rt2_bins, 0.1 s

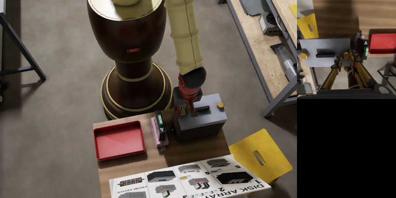R 567 158 228, 0 -1 -100, 8 -100 1, 23. Base. Camera 978 -26 1260, -42 5 -90, 15 99 -2

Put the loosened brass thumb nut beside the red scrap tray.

0 133 118 130 128 129 110 229 128 128 128
